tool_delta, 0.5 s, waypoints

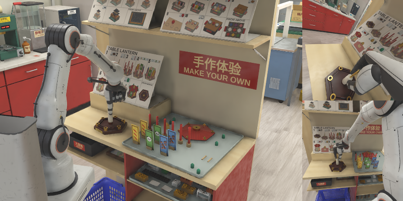R -218 722 1564, -7 100 -1, 0 1 100, 9, tips 20 45 176, 22 86 178, 10 64 89, -14 61 80, -31 59 72. Base. Camera 831, 0 39 92, 100 0 0

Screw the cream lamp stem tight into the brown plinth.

R500498500498499534491t504511498i502489497m500500500r500500500l501500500 B500500500
